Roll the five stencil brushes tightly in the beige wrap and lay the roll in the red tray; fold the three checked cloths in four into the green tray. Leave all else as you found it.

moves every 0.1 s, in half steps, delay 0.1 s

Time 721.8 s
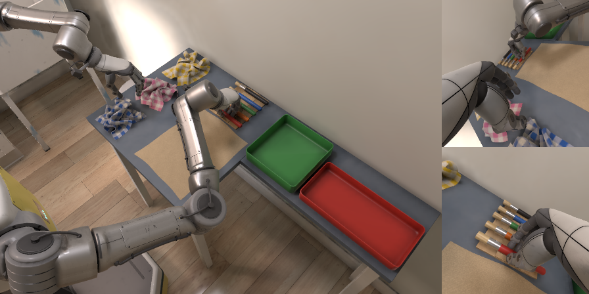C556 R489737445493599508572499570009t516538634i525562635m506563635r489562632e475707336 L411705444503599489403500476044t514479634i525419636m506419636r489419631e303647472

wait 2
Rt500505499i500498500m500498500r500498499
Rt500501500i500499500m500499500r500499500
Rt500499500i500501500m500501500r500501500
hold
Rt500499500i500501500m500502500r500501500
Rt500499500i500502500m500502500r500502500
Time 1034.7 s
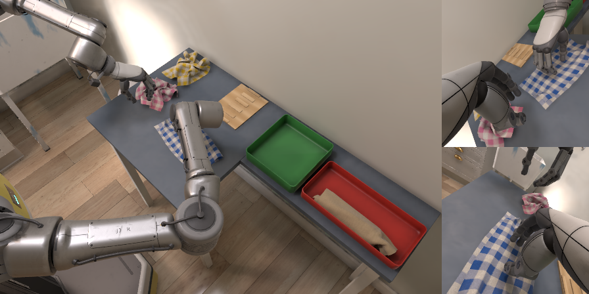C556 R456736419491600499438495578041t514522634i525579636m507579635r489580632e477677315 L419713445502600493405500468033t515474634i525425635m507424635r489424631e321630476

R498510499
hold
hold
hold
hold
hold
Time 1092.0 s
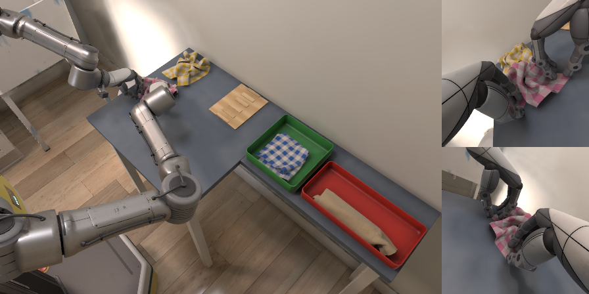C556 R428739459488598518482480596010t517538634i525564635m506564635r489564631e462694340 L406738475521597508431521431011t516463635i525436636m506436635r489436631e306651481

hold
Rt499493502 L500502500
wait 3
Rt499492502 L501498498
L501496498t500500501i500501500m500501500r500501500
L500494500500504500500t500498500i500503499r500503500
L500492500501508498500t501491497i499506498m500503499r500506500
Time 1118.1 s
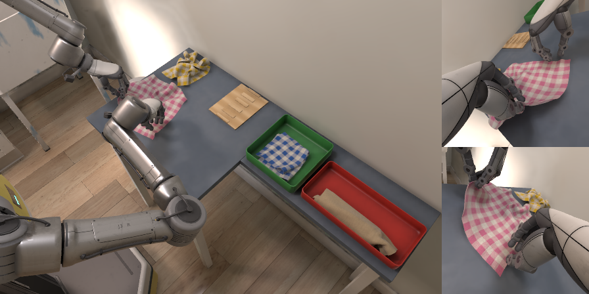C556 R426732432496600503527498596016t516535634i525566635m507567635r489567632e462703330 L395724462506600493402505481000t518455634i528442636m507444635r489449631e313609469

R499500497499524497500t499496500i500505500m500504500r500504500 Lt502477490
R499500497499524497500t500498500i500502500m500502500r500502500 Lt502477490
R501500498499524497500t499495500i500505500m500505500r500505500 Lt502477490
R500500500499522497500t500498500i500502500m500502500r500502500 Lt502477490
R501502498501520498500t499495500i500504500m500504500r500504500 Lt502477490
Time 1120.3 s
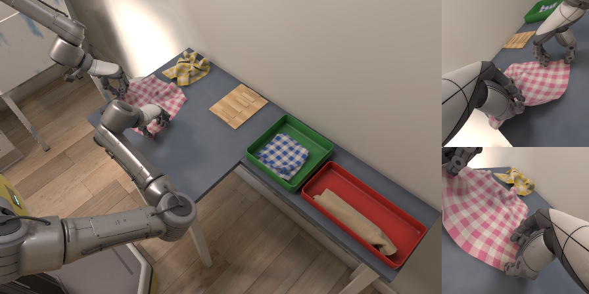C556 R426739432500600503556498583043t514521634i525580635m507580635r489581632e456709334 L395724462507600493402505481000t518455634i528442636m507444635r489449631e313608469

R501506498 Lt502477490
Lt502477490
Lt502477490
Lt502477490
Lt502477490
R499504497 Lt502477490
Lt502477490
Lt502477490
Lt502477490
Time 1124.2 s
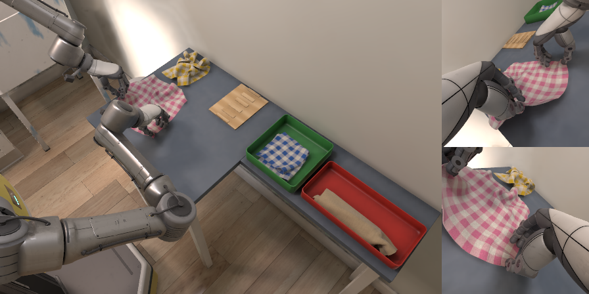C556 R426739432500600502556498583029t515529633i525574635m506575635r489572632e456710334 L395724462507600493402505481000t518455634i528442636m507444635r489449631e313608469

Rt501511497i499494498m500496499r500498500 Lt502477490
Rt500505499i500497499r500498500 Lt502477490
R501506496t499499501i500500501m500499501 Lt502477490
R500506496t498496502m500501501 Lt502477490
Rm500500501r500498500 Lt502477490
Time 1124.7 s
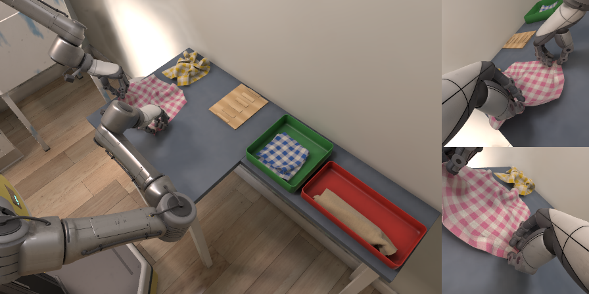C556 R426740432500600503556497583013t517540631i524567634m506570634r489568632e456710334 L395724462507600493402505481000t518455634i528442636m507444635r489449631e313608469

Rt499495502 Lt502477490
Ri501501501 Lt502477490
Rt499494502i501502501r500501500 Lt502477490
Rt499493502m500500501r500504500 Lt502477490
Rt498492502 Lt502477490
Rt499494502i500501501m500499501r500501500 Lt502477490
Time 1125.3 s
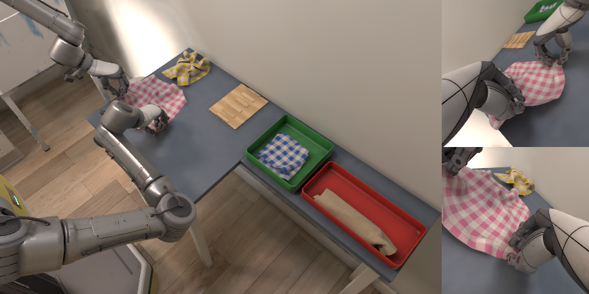C556 R426739432500600503556497583015t517538633i525568635m506570635r489570632e456710334 L395724462507600493402505481000t518455634i528442636m507444635r489449631e313608469

Rt499497501m500501500r500497500 Lt502477490
R500506496t500503499i500497499m500499499r500495500 Lt502477490
Rt500508498i500494498m500497499r500495500 Lt502477490
Rt500509497 Lt502477490
Rt500508498i499496499 Lt502477490
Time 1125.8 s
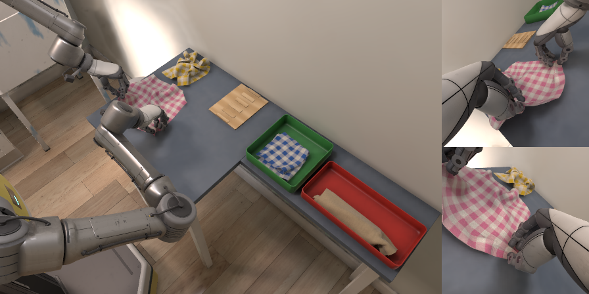C556 R426740432500600503556498583006t518543631i525563634m506567634r489564632e456710334 L395724462507600493402505481000t518455634i528442636m507444635r489449631e313608469

Rt499505498m500499500 Lt502477490
R499506497t499503499i500498499m500499500 Lt502477490
Rt499503499r500499500 Lt502477490
Rt499503500i500498500 Lt502477490
Rt499503500 Lt502477490
R499506497t499503499i500497500 Lt502477490
R501508498t499504499m500499501r500499500 Lt502477490
Rt499504498i500496499m500498500 Lt502477490
R499508497t499504498 Lt502477490
Rt500505498r500499500 Lt502477490
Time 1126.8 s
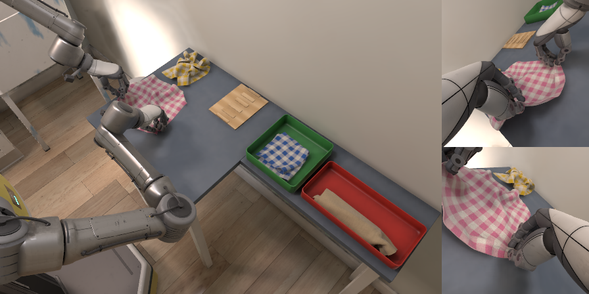C556 R426740432500600503556497583001t518545631i524561634m507564633r489562632e456710334 L395724462507600493402505481000t518455634i528442636m507444635r489449631e313608469

R499506497t500505498 Lt502477490
Rt500505499 Lt502477490
Rt500505499 Lt502477490
Rt500505499 Lt502477490
Rt500505498 Lt502477490
Rt500505498i499496499 Lt502477490
Rt500505498m500499500 Lt502477490
Rt500505498 Lt502477490
Rt500505498 Lt502477490
Rt500505498 Lt502477490
Rt500505498 Lt502477490
R501500498500500500500t500508497i499494498m500499500 Lt502477490
R499502497t500509497 Lt502477490
R499502497t500509497 Lt502477490
R500496496t500509497m500499500r500499500 Lt502477490
R500492496t500509497i500493498 Lt502477490
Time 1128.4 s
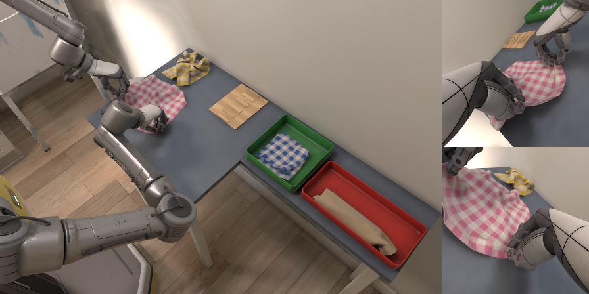C556 R426740432500600503556497583000t518546631i524562634m507562633r489562632e456710334 L395724462506600493402505481000t518455634i528442636m507444635r489449631e313608469

R499488497t500509497 Lt502477490
R499486497502502501500t500510497i499492498m500498500r500499500 Lt502477490
R501484498t500510497 Lt502477490
R501480496t500510496i498491497r500498500 Lt502477490
R502474494t500511496i499490497m500497499 Lt502477490
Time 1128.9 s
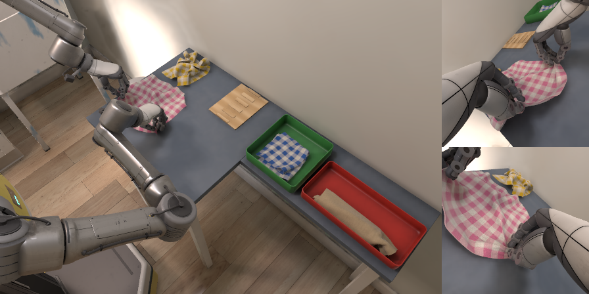C556 R426737432500600504557497582000t518547632i524562635m507562634r489560632e456709335 L395724462507600493402505481000t518455634i528442636m507444635r489449631e313608469

R500472494t500511496r500498500 Lt502477490
R501470492t500511495 Lt502477490
R501466492t501512495r500499500 Lt502477490
R503466493t501512495i498490496m499497499 Lt502477490
R501470492t501512495 Lt502477490
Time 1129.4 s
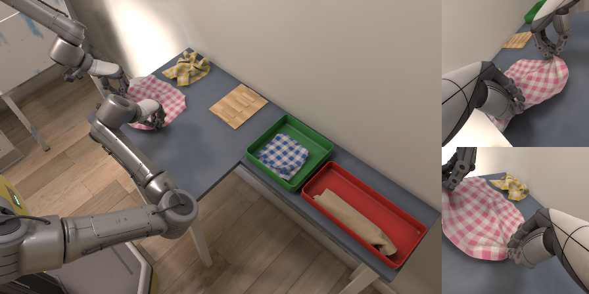C556 R427729431500600504557497582000t518547632i525561635m507561634r489558632e458706336 L395724462507600493402505481000t518455634i528442636m507444635r489449631e313608469

R500476494t501512495 Lt502477490
R502484494t501512495 Lt502477490
Rt501512495 Lt502477490
Rt501512495 Lt502477490
R499498497t501512495 Lt502477490
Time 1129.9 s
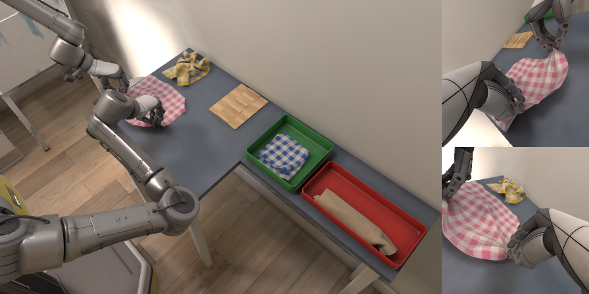C556 R427725430500600504557497582000t518547632i525561635m506560634r489558632e458705336 L395724462506600493402505481000t518455634i528442636m507444635r489449631e313608469

Rt501512495 Lt502477490
Rt501512495 Lt502477490
Rt501512495 Lt502477490
Rt501512495 Lt502477490
Rt501512495 Lt502477490
Rt501512495 Lt502477490e496510505
Rt501512495e504494500 Lt502477490e485522512
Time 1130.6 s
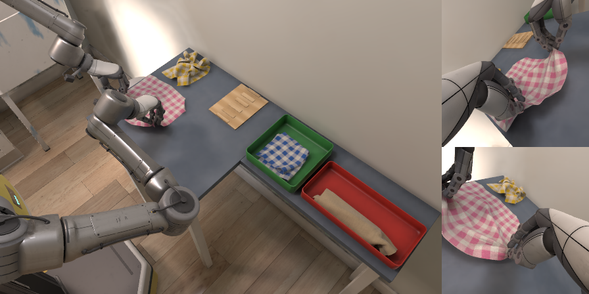C556 R427725430500600504557497582000t518547632i525561635m506560634r489558632e458705336 L395724462506600493402505481000t518455634i528442636m507444635r489449631e312609469

Rt501512495 Lt502477490e477530515
Rt501512495 Lt502477490e472536517
Rt501512495 Lt502477490e467544520
Rt501512495 Lt502477490e460552521
Rt501512495 Lt502477490e458558521
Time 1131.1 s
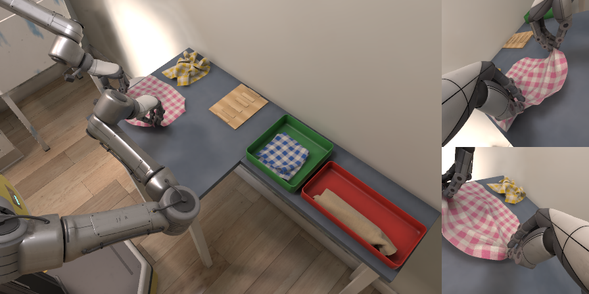C556 R427725430500600504557497582000t518547632i525561635m506560634r489558632e459704336 L395724462506600494402505481000t518455634i528442636m507444635r489449631e303619474

Rt501512495 Lt502477490e459562519
Rt501512495 Lt502477490e464562516
Rt501512495 Lt502477490e467562513
R502496494t501512495 L502494494t502477490e478548509
R503488491500498500500t501512495 L503488491t502477490
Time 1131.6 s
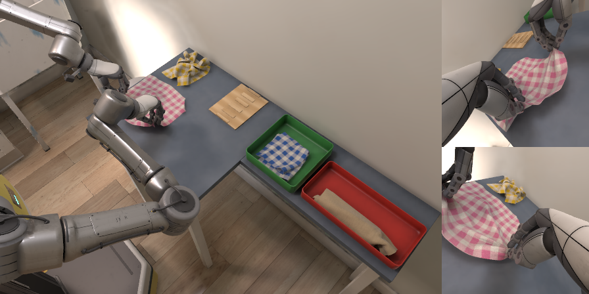C556 R427725430500600504557497582000t518547632i525561635m506560634r489558632e459704336 L395724462506600493402505481000t518455634i528442636m507444635r489449631e293633477

R510476485t501512495 L507478486t502477490
R515466478500498500500t501512495 L512466479t502477490
R519458471500498500500t501512495 L517458472t502477490
R521452467500496500500t501512495 L519454471t502477490
R521450467t501512495 L521450472t502477490
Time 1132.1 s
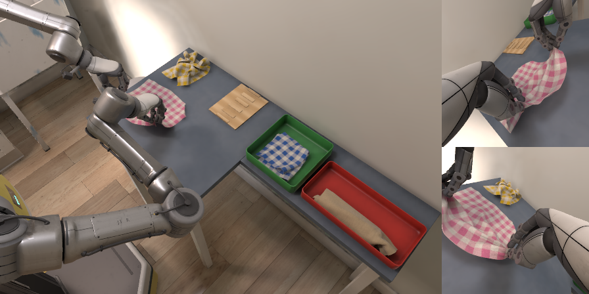C556 R431717424500600504555497584000t518547632i525561635m506560634r489558632e463700332 L398716457507600493402505481000t518455634i528442636m507444635r489449631e294630477

R521450467502496501500t501512495 L519450471t502477490
R523450468t501512495 L519450471t502477490
R521450465500496500500t501512495 L520450469t502477490
R521448465t501512495e524466477 L519450471t502477490
R521448467500496500500t501512495e522466474 L519452471t502477490
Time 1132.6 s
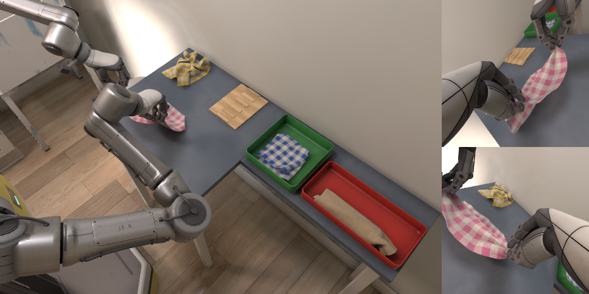C556 R436704416500600505552496585000t518547632i525561635m506560634r489558632e469694326 L403703450506600493402505481000t518455634i528442636m507444635r489449631e298625476

R523450468t501512495e521468473 L519452471t502477490
R523452466499498502500t501512495 L520454469t502477490
R523454466499498502500t501512495 L523456468t502477490
R526458465t501512495 L525458469t502477490
R527462463t501512495e518468462 L525462467t502477490
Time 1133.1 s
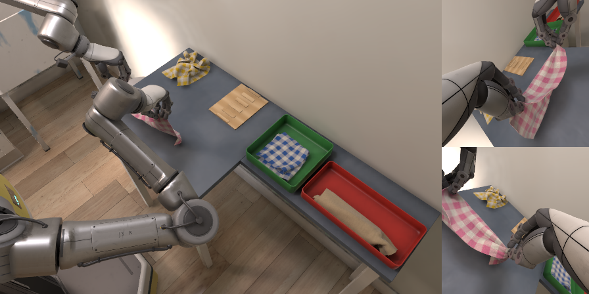C556 R442692408499600505550496586000t518547632i525561635m506560634r489558632e473686318 L409692443506600493402505481000t518455634i528442636m507444635r489449631e304619474

R528464464t501512495e524452451 L526464465t502477490
R528464464t501512495e523448449 L526466465t502477490e536476490
R528464464t501512495 L526466465t502477490
R527464461t501512495 L526464465t502477490
R527464463t501512495 L523466466t502477490
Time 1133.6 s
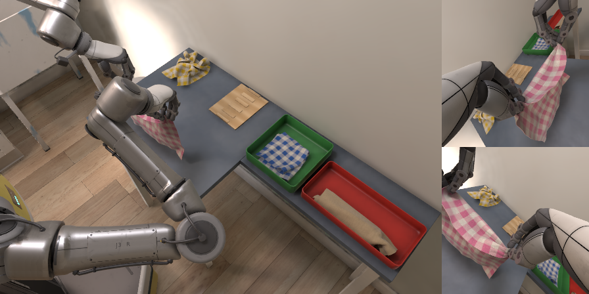C556 R450683399499600505550496586000t518547632i525561635m506560634r489558632e478676306 L416683434506600493402505481000t518455634i528442636m507444635r489449631e312613471

R528464464t501512495 L523464466t502477490
R528464464t501512495 L525466467t502477490
R527466463t501512495 L525466467t502477490
R525468467t501512495 L523468468t502477490
R521474473t501512495 L518474475t502477490
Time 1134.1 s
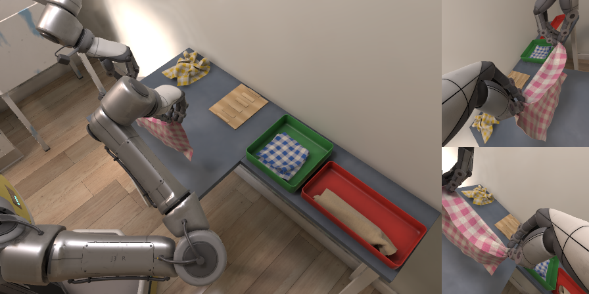C556 R457675390499600505550497586000t518547632i525561635m506560634r489558632e479670296 L422675426506600493402505481000t518455634i528442636m507444635r489449631e320608468

R513480481t501512495 L511480481t502477490
R506486489t501512495 L504488489t502477490
Rt501512495 Lt502477490
Rt501512495 L498498499t502477490
Rt501512495 Lt502477490
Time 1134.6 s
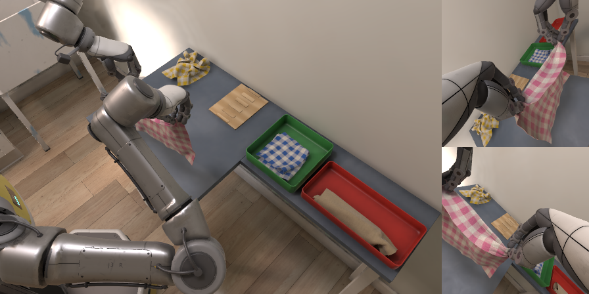C556 R460672387499600505550497586000t518547632i525561635m506560634r489558632e479668293 L424672423506600493402505481000t518455634i528442636m507444635r489449631e323607466

Rt501512495 Lt502477490
Rt501512495 Lt502477490
Rt501512495 Lt502477490
Rt501512495 Lt502477490
Rt501512495 Lt502477490
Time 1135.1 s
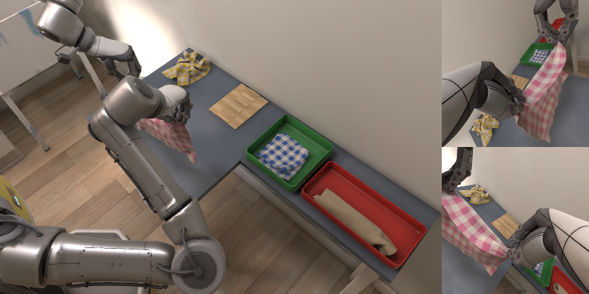C556 R460672387499600505550497586000t518547632i525561635m506560634r489558632e479668293 L425672423506600493402505481000t518455634i528442636m507444635r489449631e323607466

R499498497t501512495 Lt502477490
Rt501512495 Lt502477490
Rt501512495 L496498500t502477490
Rt501512495 Lt502477490
Rt501512495 Lt502477490
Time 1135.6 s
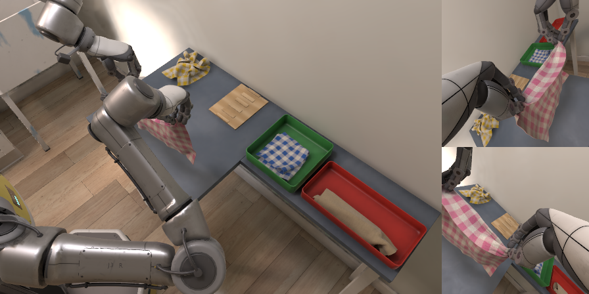C556 R460672387499600505550497586000t518547632i525561635m506560634r489558632e479668292 L424672423506600493402505481000t518455634i528442636m507444635r489449631e323607467

Rt501512495 Lt502477490
Rt501512495 Lt502477490
Rt501512495 Lt502477490
Rt501512495 Lt502477490
Rt501512495 Lt502477490
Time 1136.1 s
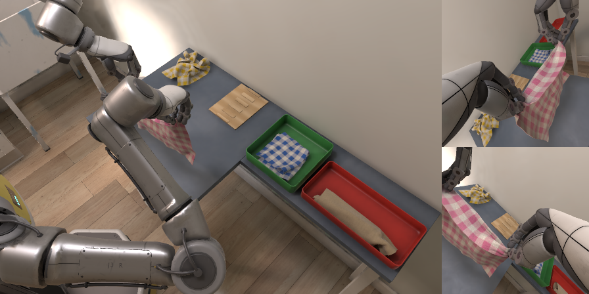C556 R460672387499600505550497586000t518547632i525561635m506560634r489558632e479668292 L424672423506600493402505481000t518455634i528442636m507444635r489449631e323607467

Rt501512495 Lt502477490
Rt501512495 Lt502477490
R496502499t501512495 L497504501t502477490
R498510499t501512495 L497510501t502477490
R497524501t501512495 L497522501t502477490e508504501
R499536502t501512495 L498532499t502477490
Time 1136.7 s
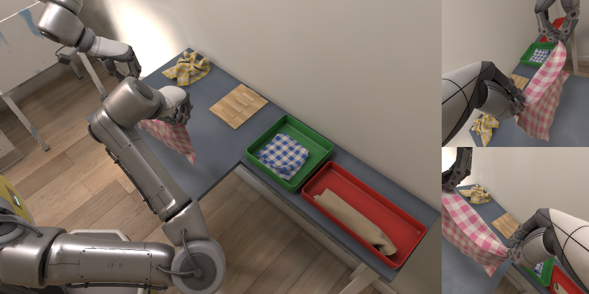C556 R460674387499600505550497586000t518547632i525561635m506560634r489558632e479669292 L424674424506600493402505481000t518455634i528442636m507444635r489449631e323607467

R500544500t501512495 L501540503t502477490
R502548501t501512495 L502544505t502477490
R505546504t501512495 L507540511t502477490
R508542507t501512495 L512534515t502477490
R514534514t501512495 L516528519t502477490
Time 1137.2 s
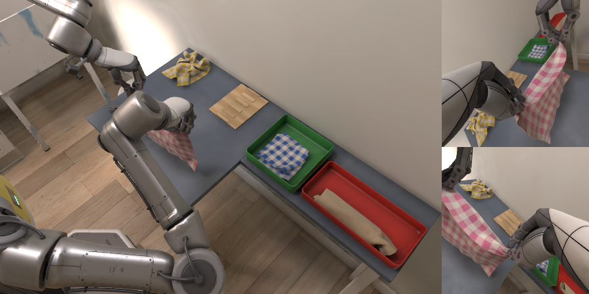C556 R461685388499600505550497586000t518547632i525561635m506560634r489558632e477677289 L426684425506600493402505481000t518455634i528442636m507444635r489449631e326612468

R520528520t501512495 L519524522t502477490
R523524524t501512495 L523522525t502477490
R524524526t501512495 L523522525t502477490
R525524524t501512495 L523524525t502477490
R526526527t501512495 L523526525t502477490
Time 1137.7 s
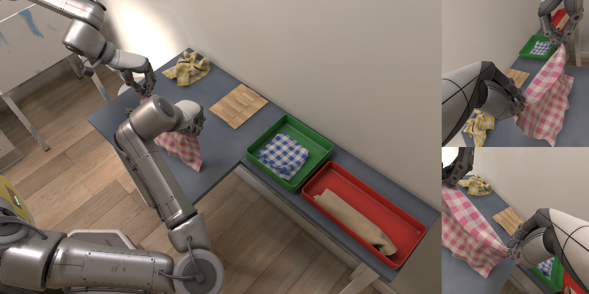C556 R467693394498600504550497586000t518547632i525561635m506560634r489558632e476682292 L432691431506600493402505481000t518455634i528442636m507444635r489449631e330618470

R527530525t501512495 L523530525t502477490
R526532527t501512495 L524532526t502477490
R524534526t501512495 L524532526t502477490e523524500
R524534526t501512495 L523532525t502477490
R525534524t501512495 L523532525t502477490
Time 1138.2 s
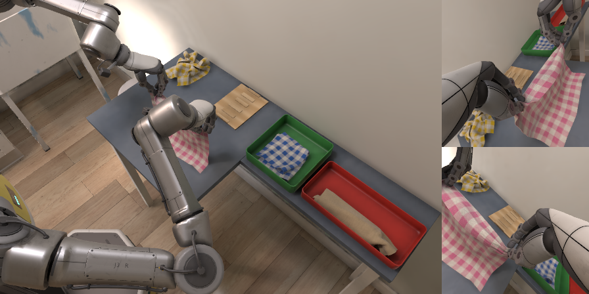C556 R474702400498600504550497586000t518547632i525561635m506560634r489558632e475687295 L439699438506600493402505481000t518455634i528442636m507444635r489449631e335624470

R525534524t501512495 L523532524t502477490
R525534524t501512495 L523532525t502477490
R525530524t501512495 L521530523t502477490
R518524520t501512495 L516524519t502477490
R513516511t501512495 L510516512t502477490
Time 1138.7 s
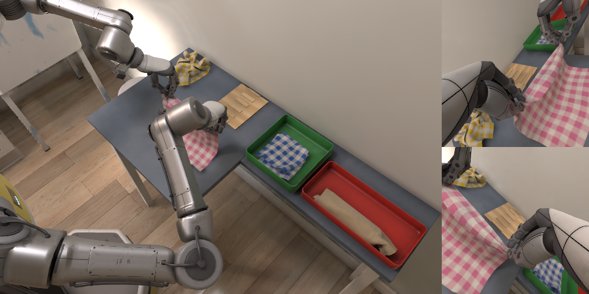C556 R482711407498600504550497586000t518547632i525561635m506560634r489558632e474691299 L445708445506600493402505481000t518455634i528442636m507444635r489449631e340631471

R504508506t501512495 L504508506t502477490
R499502502t501512495 Lt502477490
Rt501512495 Lt502477490
Rt501512495 Lt502477490
Rt501512495 Lt502477490
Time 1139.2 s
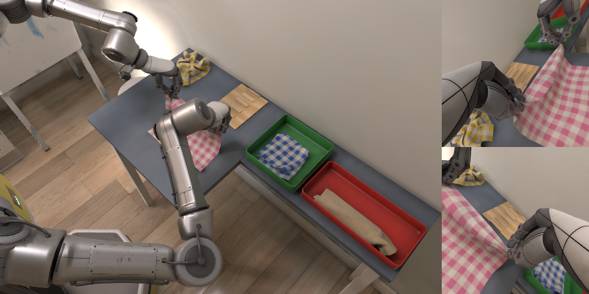C556 R483713408499600505550497586000t518547632i525561635m506560634r489558632e474692299 L447710446506600493402505481000t518455634i528442636m507444635r489449631e340632471

Rt501512495 Lt502477490
Rt501512495 Lt502477490
Rt501512495 Lt502477490
Rt501512495 Lt502477490
Rt501512495 Lt502477490
R497498501t501512495 Lt502477490
Rt501512495 Lt502477490
Rt501512495 Lt502477490
Rt501512495 Lt502477490
Rt501512495 Lt502477490
Rt501512495 Lt502477490
R500500500t501512495 L498502499t502477490
R503506503t501512495 L500510500t502477490
R508512507t501512495 L502520501t502477490
R511518511t501512495 L501526503t502477490
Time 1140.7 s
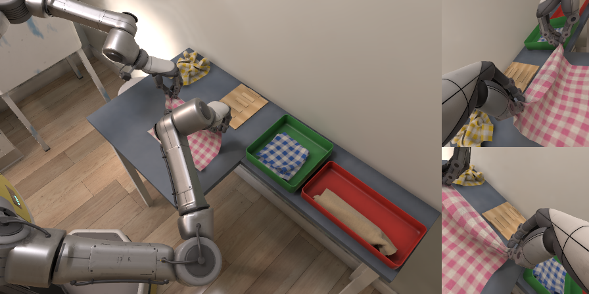C556 R483714409499600505550497586000t518547632i525561635m506560634r489558632e473692300 L447711446506600493402505481000t518455634i528442636m507444635r489449631e341634471

R511520511t501512495 L498526499499500502500t502477490
R507522509498500499500t501512495 L492526493496500505500t502477490
R501520503497500503500t501512495 L486524486495500507500t502477490
R495520496493498506500t501512495 L481524482493502508500t502477490
R487518489491498507500t501512495 L480522480492502510500t502477490
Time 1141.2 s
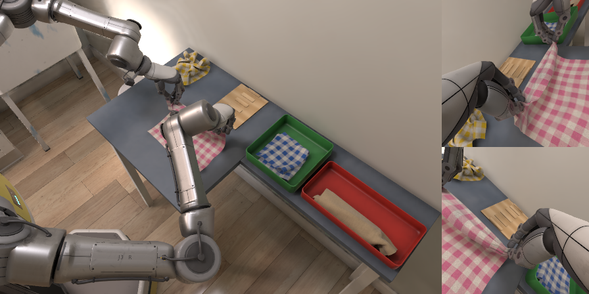C556 R486719411497600503550499586000t518547632i525561635m506560634r489558632e473694302 L446718445503600491402501481000t518455634i528442636m507444635r489449631e342638471

R482520485488500508500t501512495 L480522480492502510500t502477490
R482520485488500508500t501512495 L482520480494502511500t502477490
R482520485490500509500t501512495 L480520480494502511500t502477490
R483518483490498509500t501512495 L481520482492500510500t502477490
R483518483490498509500t501512495 L482520485492500510500t502477490
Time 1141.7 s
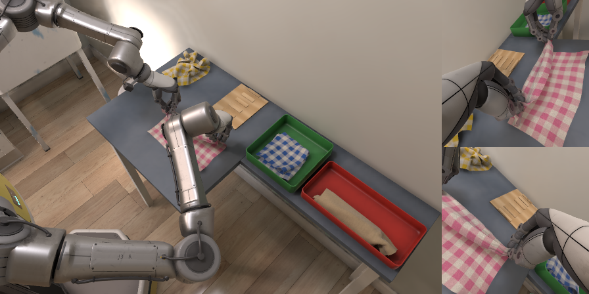C556 R481725407489599493549511586000t518547632i525561635m506560634r489558632e472694302 L441724439493599485402491483000t518455634i528442636m507444635r489449631e343642472

R486516486490500509500t501512495 L484520486492502510500t502477490
R485516488490500509500t501512495 L486520486493502508500t502477490
R487516489491498507500t501512495 L486520486493502508500t502477490
R487516489491498507500t501512495 L486518486493502508500t502477490
R487514489491500507500t501512495 L486516486493502508500t502477490
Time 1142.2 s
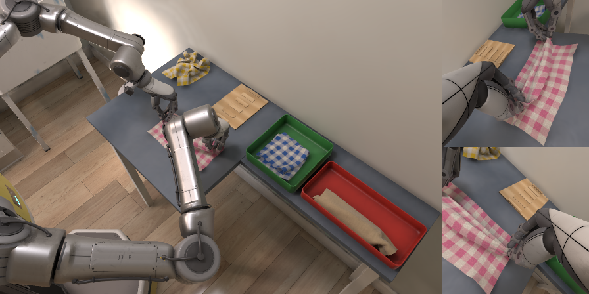C556 R478730404482597485547522586000t518547632i525561635m506560634r489558632e472695302 L437730436485596478403481485000t518455634i528442636m507443636r489449631e343647472

R489512489493500506500t501512495 L489514489493502506500t502477490
R492508493494500504500t501512495 L492510493t502477490
R493506495497500503500t501512495 L493508495499500504500t502477490
Rt501512495 L495504496499500502500t502477490
Rt501512495 Lt502477490
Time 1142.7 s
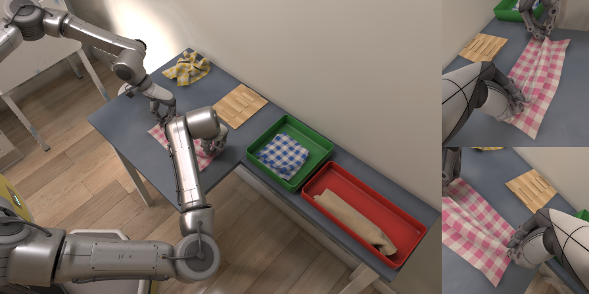C556 R476733402477595480545528584000t518547632i525561635m506560634r489558632e472695302 L435733434480595475404476487000t518455634i528442636m507443636r489449631e344649472

Rt501512495 Lt502477490
Rt501512495 Lt502477490
Rt501512495 Lt502477490
Rt501512495 Lt502477490
Rt501512495 Lt502477490
R499494497t501512495 L496494499t502477490
R498490499t501512495 L496488499t502477490
R498486499t501512495 L498482499t502477490e503492499
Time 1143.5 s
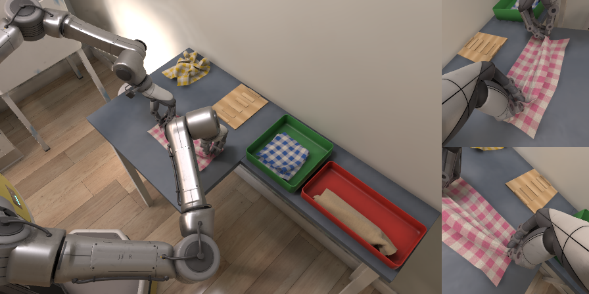C556 R476732402477595480545528584000t518547632i525561635m506560634r489558632e472695302 L435732433480595474404477487000t518455634i528442636m507443636r489449631e343649472

R498482499t501512495 L498478499t502477490e501486498
R500480500t501512495 L498478499t502477490
R498482499t501512495 L496478499t502477490
R498482499t501512495 L495480496t502477490
R495488496t501512495 L494488493t502477490
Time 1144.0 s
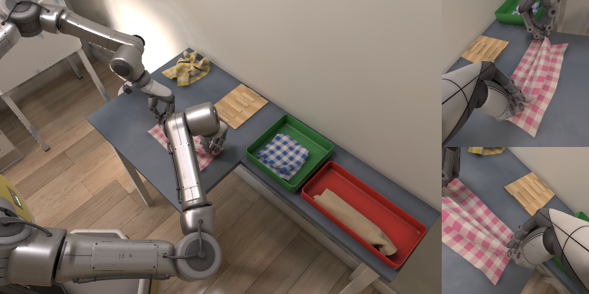C556 R476728402477595480546528584000t518547632i525561635m506560634r489558632e473693303 L434727433481595474404477487000t518455634i528442636m507443636r489449631e343645472

R493496495t501512495 L490498492t502477490
R492504493t501512495 L488506491t502477490
R492510493t501512495 L486510491t502477490
R492512493t501512495 L488512491t502477490
R492514493t501512495 L490514492t502477490
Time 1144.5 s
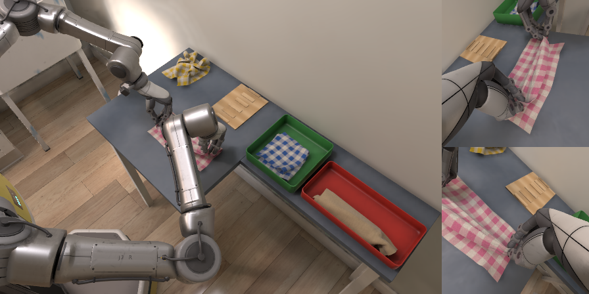C556 R474730400477595480545528584000t518547632i525561635m506560634r489558632e473694301 L432729431481595474404477487000t518455634i528442636m507443636r489449631e342645472

R493514495t501512495 L490516492t502477490
R495512496t501512495 L492518493t502477490
R495512496t501512495 L491516495t502477490
R495510496t501512495 L493512495t502477490
R495506496t501512495 L495506496t502477490
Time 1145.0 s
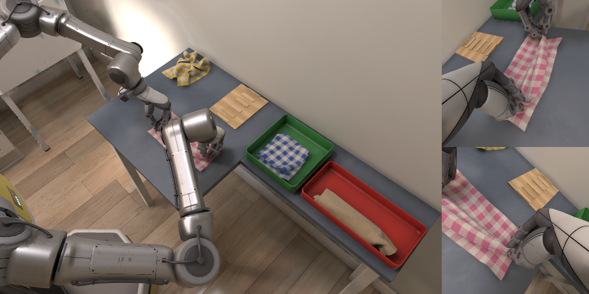C556 R473733399477595480545528584000t518547632i525561635m506560634r489558632e472696300 L431733430480595474404477487000t518455634i528442636m507443636r489449631e342647472

R496502499t501512495 Lt502477490
Rt501512495 L496500499t502477490
Rt501512495 Lt502477490
Rt501512495 Lt502477490
Rt501512495 Lt502477490
Rt501512495 Lt502477490
R499498497t501512495 Lt502477490
R497500497501500498500t501512495 L496500499503500499500t502477490
R495502496502500494500t501512495 L494504498505500498500t502477490
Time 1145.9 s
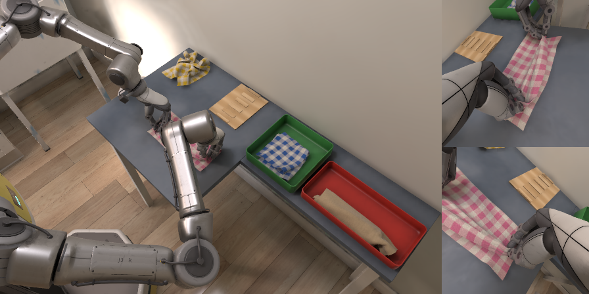C556 R473734399477595481546528584000t518547632i525561635m506560634r489558632e472697300 L430734430481595475404477487000t518455634i528442636m507443636r489449631e342647472

R494506493505500493500t501512495 L493508495508498495500t502477490
R493508491507500492500t501512495 L491508495509498493500t502477490
R495508492507500492500t501512495 L491506495509500493500t502477490
R494504493505500493500t501512495 L493504497508500496500t502477490
Rt501512495 Lt502477490
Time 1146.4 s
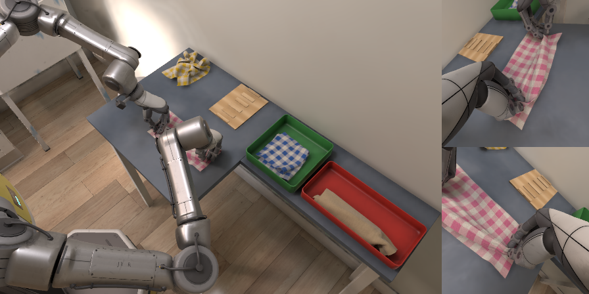C556 R472736398483598485547521586000t518547632i525561635m506560634r489558632e471700296 L429736429486597481403483484000t518455634i528442636m507443636r489449631e343643471

Rt501512495 Lt502477490
Rt501512495 Lt502477490
Rt501512495 Lt502477490
Rt501512495 Lt502477490
Rt500511496i498491497 Lt502477490
R499500497t500510496m500499500 Lt502477490
R497500497t500508497i498492497 L496498499t502480491i495514494m499507496r500499500
R496498494t499501500i499495499m501500501r500502500 L494498500t501489496i496508497m499504498r500497500
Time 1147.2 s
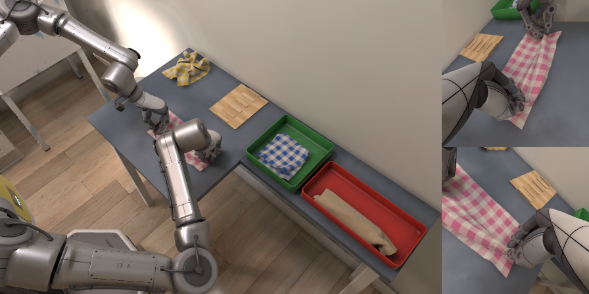C556 R472736398484598485547521586000t518547632i525562635m506560634r489558632e470700296 L429736429485597482403483484000t518455634i528442636m507443636r489449631e344643471

R496498494t498492501i500502500m501504501r500507500 Lt499502500i498499499m500497499r500493500
R496498494t499492502i500501500m500502501r500505500 L494498500t499505501i498497500m500497500
R496500494t498490502i500504500m500505501r500506500 Lt499506501i498498499m500497499r500493500
R496498494t499494501m500503500 L496498499t499506501i498497500m500497500r500495500
R495498496t499496500i500504500m500504500r500504500 L494498498i499497500m500497500r500495500
